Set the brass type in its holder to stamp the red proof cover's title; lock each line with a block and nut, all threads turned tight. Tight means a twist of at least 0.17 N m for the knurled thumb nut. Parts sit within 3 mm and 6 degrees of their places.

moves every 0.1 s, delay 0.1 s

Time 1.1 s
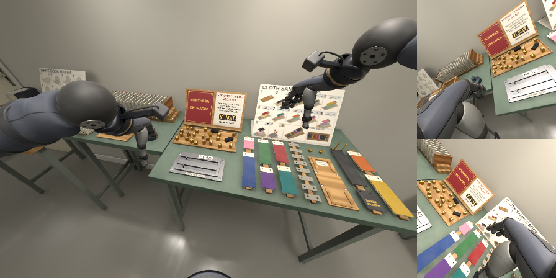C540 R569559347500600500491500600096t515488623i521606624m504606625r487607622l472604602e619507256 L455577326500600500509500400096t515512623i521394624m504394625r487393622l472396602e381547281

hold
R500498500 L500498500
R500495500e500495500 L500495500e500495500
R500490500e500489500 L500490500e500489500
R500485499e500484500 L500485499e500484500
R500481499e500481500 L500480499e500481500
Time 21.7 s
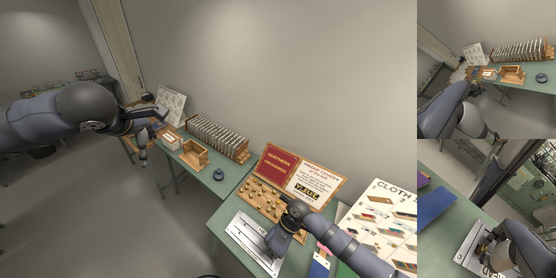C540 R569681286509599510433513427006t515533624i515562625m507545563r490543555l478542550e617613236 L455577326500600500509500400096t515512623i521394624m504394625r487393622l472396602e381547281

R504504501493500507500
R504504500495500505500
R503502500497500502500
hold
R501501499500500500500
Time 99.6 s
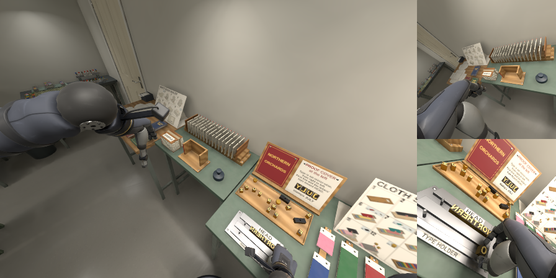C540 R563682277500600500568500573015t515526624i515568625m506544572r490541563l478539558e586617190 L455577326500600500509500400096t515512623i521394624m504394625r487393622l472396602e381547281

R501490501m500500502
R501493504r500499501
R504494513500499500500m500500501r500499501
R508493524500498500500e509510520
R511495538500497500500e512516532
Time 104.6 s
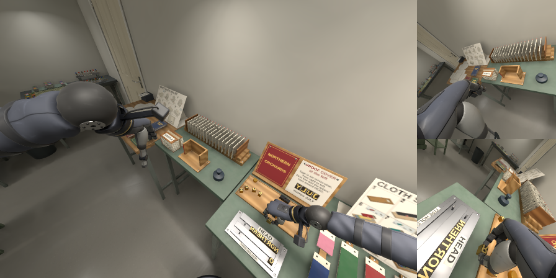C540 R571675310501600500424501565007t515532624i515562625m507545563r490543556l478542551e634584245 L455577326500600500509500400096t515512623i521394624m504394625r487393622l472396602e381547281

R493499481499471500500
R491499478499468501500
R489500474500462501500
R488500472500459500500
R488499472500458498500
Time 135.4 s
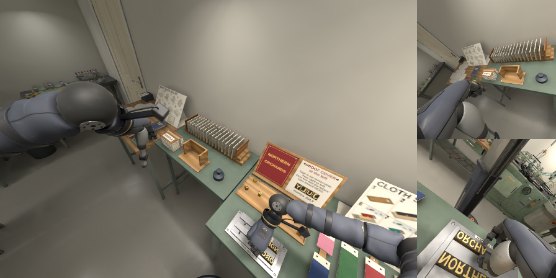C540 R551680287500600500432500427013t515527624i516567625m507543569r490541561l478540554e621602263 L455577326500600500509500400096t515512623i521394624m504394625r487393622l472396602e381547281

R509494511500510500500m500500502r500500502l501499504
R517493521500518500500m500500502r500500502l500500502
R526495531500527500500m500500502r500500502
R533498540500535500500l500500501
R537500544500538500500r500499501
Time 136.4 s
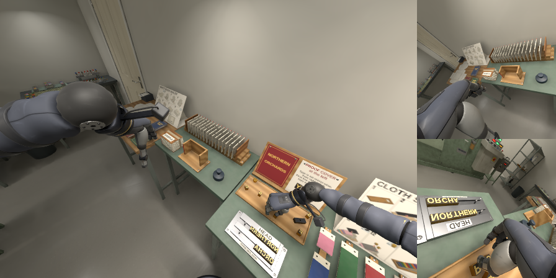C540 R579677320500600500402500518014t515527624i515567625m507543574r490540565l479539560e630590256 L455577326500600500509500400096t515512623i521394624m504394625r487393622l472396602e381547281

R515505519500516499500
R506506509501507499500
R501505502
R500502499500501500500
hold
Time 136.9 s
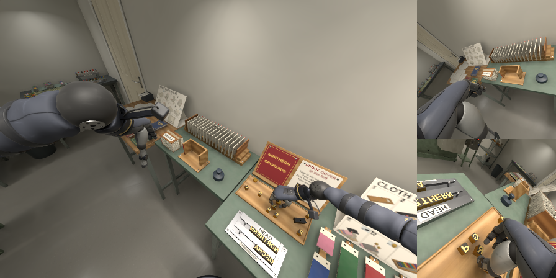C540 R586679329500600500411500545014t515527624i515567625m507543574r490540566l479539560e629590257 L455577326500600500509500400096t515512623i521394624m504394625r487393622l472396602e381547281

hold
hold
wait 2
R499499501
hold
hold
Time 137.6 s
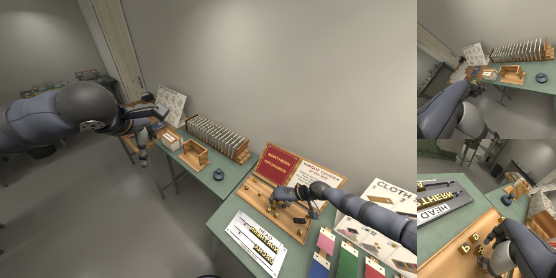C540 R586679330500600500411500545014t515527624i515567625m507543574r490540566l479539560e629590257 L455577326500600500509500400096t515512623i521394624m504394625r487393622l472396602e381547281

hold
R499504500500499500500
R498508501500498500500
R498510501
R499510500
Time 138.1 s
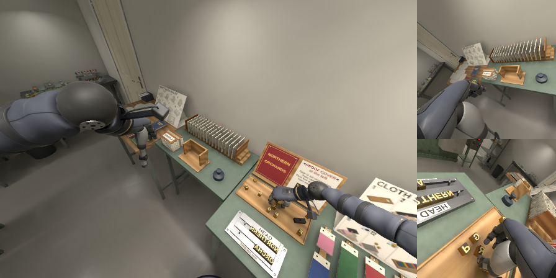C540 R586681330500600500410500544014t515527624i515567625m507543574r490540566l479539560e628592258 L455577326500600500509500400096t515512623i521394624m504394625r487393622l472396602e381547281

R500508500
R500505500t500503500i500496500
Rt500504500i500495500
Ri500495500
Rt500503500i501496500
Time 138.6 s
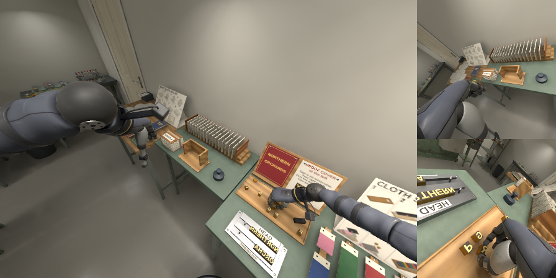C540 R585684330500600500410500544009t515529624i515564625m507543574r490540566l479539560e627595258 L455577326500600500509500400096t515512623i521394624m504394625r487393622l472396602e381547281

Rt500499500i500499500
Rt501504499i501494498m500500499r500500499l500500499
Rt501510498i501490497m500500497r500500497l501500497
Rt501513496i502488496
R500499500m500500497r500500497l501501497
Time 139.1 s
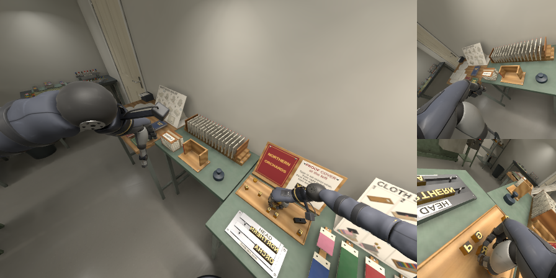C540 R585684330500600500410500544007t515530624i515561625m507543572r490540564l479539558e627595258 L455577326500600500509500400096t515512623i521394624m504394625r487393622l472396602e381547281

R500494500t501513496i502488496m500500497r500500497
R500488499t501512497m500500497r500500497l500500498
R498482498500501500500m500500497r500500497l500500498
R497481496500505500500
R492485492500512500500m500500497r500501497l500501498
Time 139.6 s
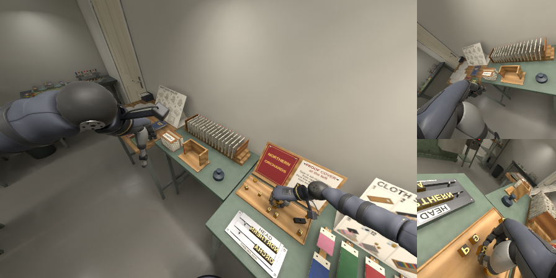C540 R585678329500600500411500545007t515531624i516561625m507544568r490540560l479540554e629591257 L455577326500600500509500400096t515512623i521394624m504394625r487393622l472396602e381547281

R488490487500518500500
R487495485500519500500m500500497l500501498
R487498486500518500500m500501498r500501498
R486499487500517501500
R486500488500517501500e500506486
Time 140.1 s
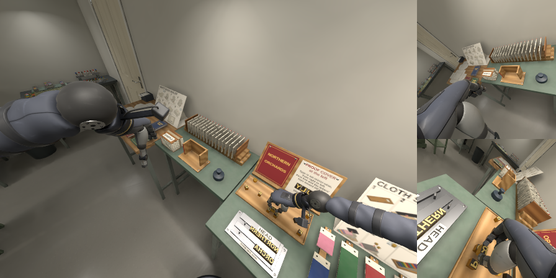C540 R579675323501600500429500571007t515531624i516561625m507544564r490542557l478541552e633582253 L455577326500600500509500400096t515512623i521394624m504394625r487393622l472396602e381547281

R485500487500519500500m500501499r499502499l500501499e497519476
R485500484500522500500e494527469
R485499484500523500500e489532466
R484500482500525500500e481539461
R479501478500531499500e468551453
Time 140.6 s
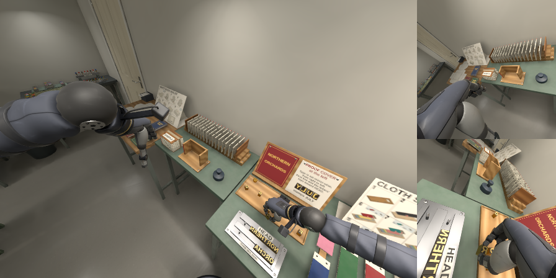C540 R570675315499600500461500592007t515531624i516561625m507546563r490543555l478542551e631592240 L455577326500600500509500400096t515512623i521394624m504394625r487393622l472396602e381548281

R475500474500537499500e452559449
R474499473499539499500e440558453
R473499473497539500500e432552462
R471500473494539501500e428544472
R473501475493536502500e431534481
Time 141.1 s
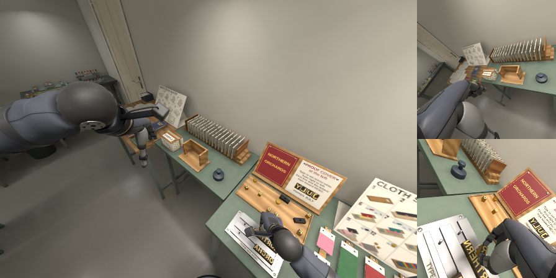C540 R557674300498600497531503595007t515531624i516561625m507546563r490543555l478542551e604620215 L455577326500600500509500400096t515512623i521394624m504394625r487393622l472396602e381547281

R477502480494529503500e444522488
R483505485495522503500e460513493
R489511491496513502500
R495513496498505501500
R498508499
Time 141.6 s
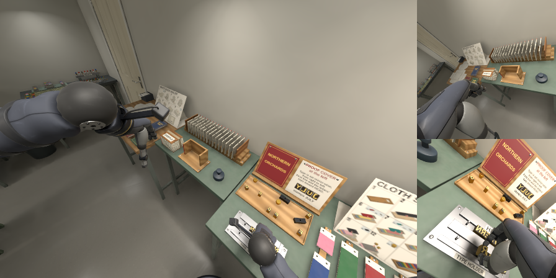C540 R548678291491599490567513573007t515531624i516561625m507546563r490543555l478542551e578631208 L455577326500600500509500400096t515512623i521394624m504394625r487393622l472396602e381547281

R499503500
hold
hold
hold
R500501500
R501503500
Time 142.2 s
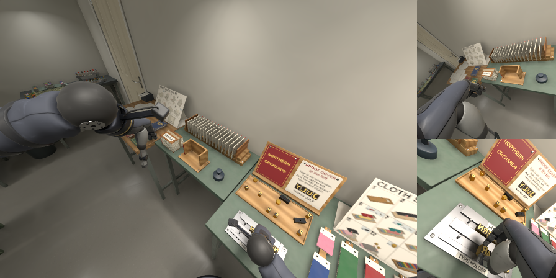C540 R548679291491599490567514573007t515531624i516561625m507546563r490543555l478542551e577631208 L455577326500600500509500400096t515512623i521394624m504394625r487393622l472396602e381547281

R502505501
R502505501
R500504500504501497500
R498504497508501493500
R499504495507500493500
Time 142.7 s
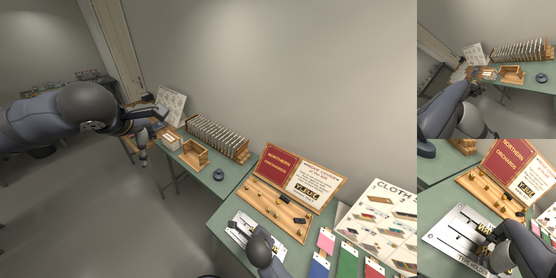C540 R548682291494600494568509573008t515531624i516561625m507546563r490543555l478542551e577631207 L455577326500600500509500400096t515512623i521394624m504394625r487393622l472396602e381547281

R500503496505499495500
R501502497
hold
hold
hold
Rt501510497i501491497
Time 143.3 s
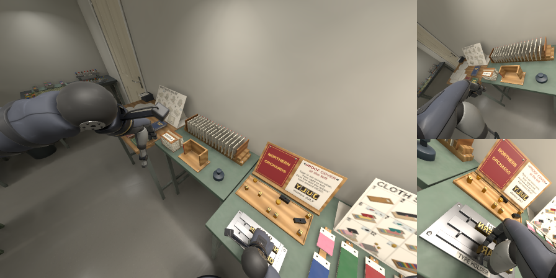C540 R548683290500600500568500573007t515531624i516561625m507546563r490543555l478542551e577630204 L455577326500600500509500400096t515512623i521394624m504394625r487393622l472396602e381547281

Rt500503499i500497499
Rt500499500i500501500
Rt500498500i500502500
Rt500497500i500503500
Rt500497500i500503500
hold
Ri500502500
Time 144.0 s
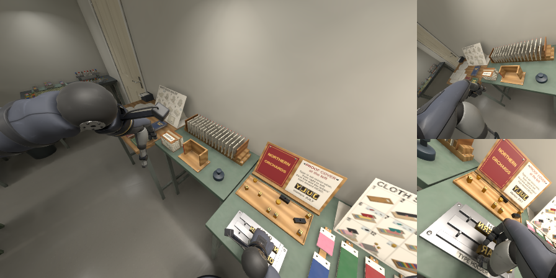C540 R548683290500600500568500573014t515527624i515565625m507546563r490543555l478542551e577630204 L455577326500600500509500400096t515512623i521394624m504394625r487393622l472396602e381547281

hold
R500499500
hold
R500499500m500499504r500499502l500499501
R500498500i500501500m499499506r500498506l501498505
R500494500m499500506r500499504l500498504
R500490500m500500503r500497504l501498505
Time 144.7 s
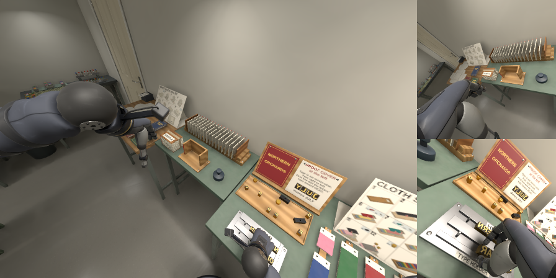C540 R548682290500600500568500573014t515527624i515567625m507544566r490542558l478541552e577630204 L455577326500600500509500400096t515512623i521394624m504394625r487393622l472396602e381547281

R500490502m500500502r500498504l501499504
R501493506500498500500m500500502l501499504
R502494517500494500500m500500502l500500502
R504493530500489500500m500500502r500500502l500500501e514506527
R505496544500484500500m500500502e521507539
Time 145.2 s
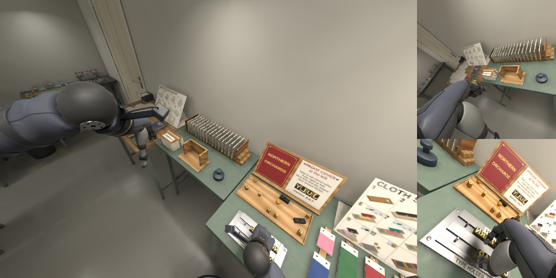C540 R549678294500600500565500576015t515526624i515568625m506544571r490540564l479539559e578631207 L455577326500600500509500400096t515512623i521394624m504394625r487393622l472396602e381547281

R507499553500481500500m500500502e523506546
R507499557500480500500r500501501e522503548
R507499557500479500500m500500502e522498549
R507499557500479501500e521494549
R507499557501480501500m500499501e519491548
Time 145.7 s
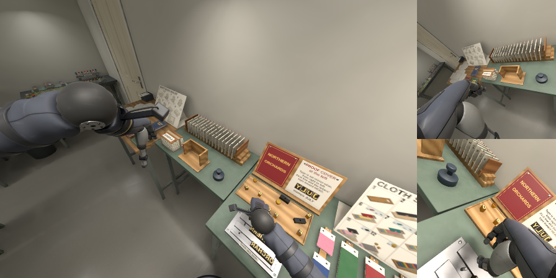C540 R552677321501600499534500594015t515526624i515568625m507544573r490540566l479539559e589633231 L455577326500600500509500400096t515512623i521394624m504394625r487393622l472396602e381547281

R507500557501480500500
R506501555500480500500
R506501547500482501500
R505502536501486501500
R502505521501492500500
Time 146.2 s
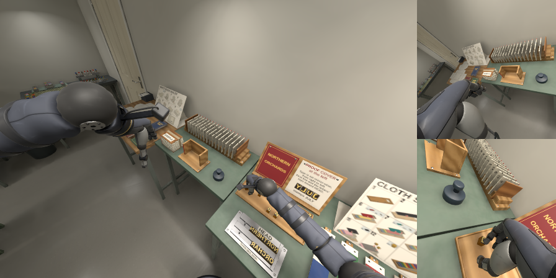C540 R556677351500600499498501600014t515526624i515568625m507543574r490540566l479539559e597627257 L455577326500600500509500400096t515512623i521394624m504394625r487393622l472396602e381547281

R500506508
R499504501
hold
hold
hold
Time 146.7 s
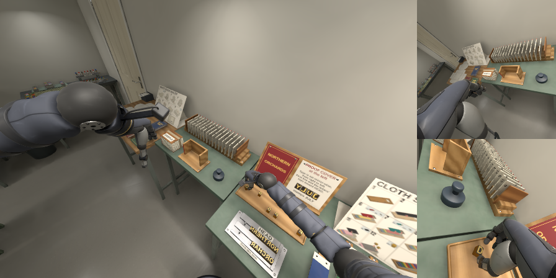C540 R556679357500600500491500600014t515526624i515568625m507543574r490540566l479539559e596625262 L455577326500600500509500400096t515512623i521394624m504394625r487393622l472396602e381547281

R500504501
R499508502
R499510501
R500511500
R501508500
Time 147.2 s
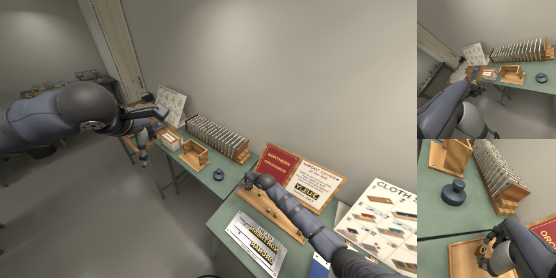C540 R556682358500600500491500600014t515526624i515568625m507543574r490540566l479539559e595626262 L455577326500600500509500400096t515512623i521394624m504394625r487393622l472396602e381547281

R501504500t500503500i500497500
Rt500504500i500496500
Rt500504500i500496500
R500500500t500504500i500496500
Ri500496500
Rt500501500i500498500
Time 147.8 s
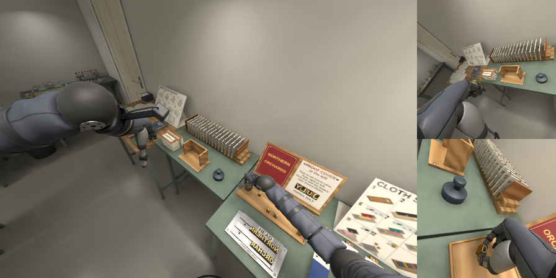C540 R556684358500600500491500600008t515531624i515563626m507543574r490540566l479539559e595627262 L455577326500600500509500400096t515512623i521394624m504394625r487393622l472396602e381547281

Rt500505498i501494498m500500498r500500498l500500499
Rt501511496i502489496m500500497r500500497l501500497
R500499500t501512496i502489496m500500497r500500497
R500494500t501512497i501489497m500500497r500500497l501501497
R500488499m500500497r500500497
R499483498500498500500m500500497r500500497l500501498
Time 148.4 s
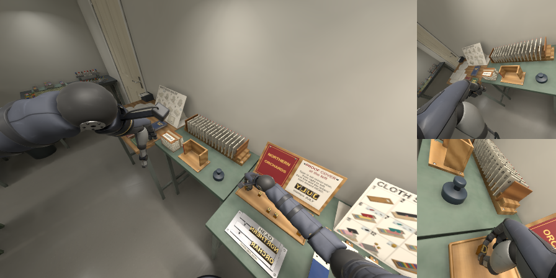C540 R556683358500600500491500600006t515532624i516562625m507543571r490540563l479539556e595626262 L455577326500600500509500400096t515512623i521394624m504394625r487393622l472396602e381547281

R499481495500495500500m500500497r500500497l500500498
R498483488500488500500
R497490479499480500500m500500497r500501497l500501498
R495495470499470500500
R493498463500462501500m500500497l500501498
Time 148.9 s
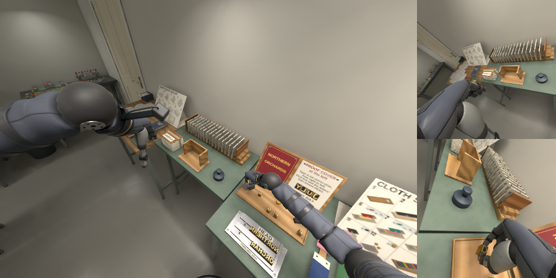C540 R555675353501600500473500596006t515532624i515562625m507543566r490540558l479540553e603622260 L455577326500600500509500400096t515512623i521394624m504394625r487393622l472396602e381547281

R493500460500459501500
R493501460500459501500i502488496m500501498r500501499l500501499
R493500460499459500500
R492499460499458500500
R492500460499458501500i502489496r499501499
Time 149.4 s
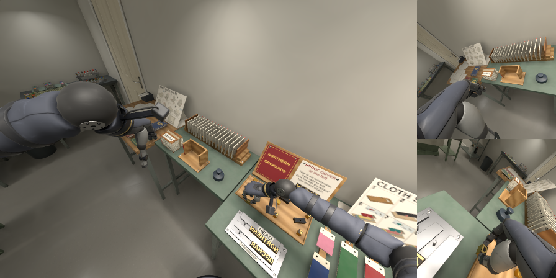C540 R551675331501600500415501552007t515532624i515562625m507544563r490542556l478542551e619606260 L455577326500600500509500400096t515512623i521394624m504394625r487393622l472396602e381547281

R493500460500459501500
R492500460500459499500
R492500460500458497500
R491500459500458495500
R491500460502460494500
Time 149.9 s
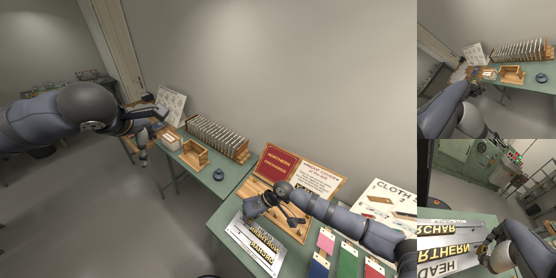C540 R547675309502600502403503477007t515532624i516562625m507545563r490543556l478542551e620603263 L455577326500600500509500400096t515512623i521394624m504394625r487393622l472396602e381547281

R493501467503466494500
R495504474503474494500
R497509484502484496500
R499513493501492499500
R500509498
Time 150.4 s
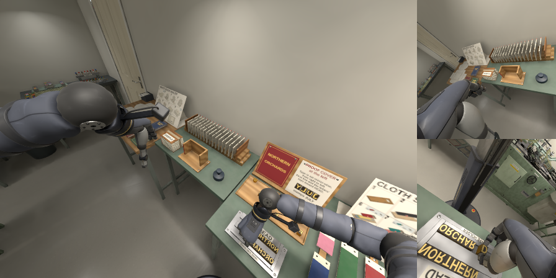C540 R544677294510599510431514429007t515532624i516562625m507545563r489543556l478542551e616606266 L455577326500600500509500400096t515512623i521394624m504394625r487393622l472396602e381547281

hold
hold
hold
R499501499
R499502499
R498504499
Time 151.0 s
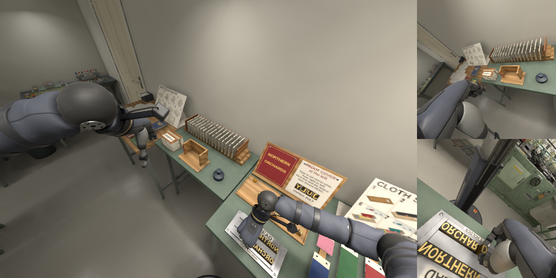C540 R544679293509599510433514428007t515532624i516562625m507545563r489543556l478542551e616607266 L455577326500600500509500400096t515512623i521394624m504394625r487393622l472396602e381547281

R498504499
R499504499498500501500
R502504500495500504500
R504504501493500507500
R504504500493500506500
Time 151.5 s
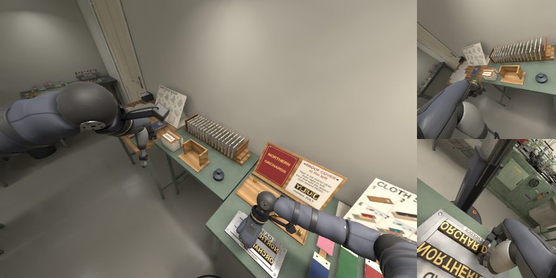C540 R544682293507600507432510427007t515531624i516561625m507545563r489543556l478542551e615608266 L455577326500600500509500400096t515512623i521394624m504394625r487393622l472396602e381547281

R503503499496500504500
hold
R501500500
hold
hold
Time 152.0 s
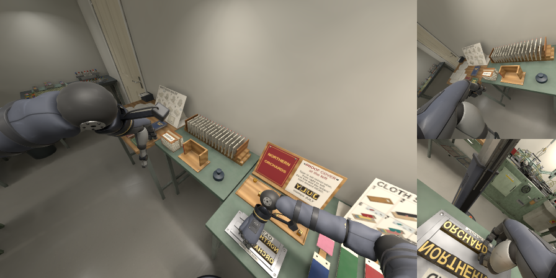C540 R545683293500600501432500427007t515532624i516561625m507545563r489543556l478542551e615608266 L455577326500600500509500400096t515512623i521394624m504394625r487393622l472396602e381547281

R500500500t501507498i501494498
Rt500501500i500499500
Rt500499500i500501500
R500500499499500500500t500497500i500502500
Rt500497500i500503500
R500500500i500502500
Rt500498500m500499502r500499502l500499501
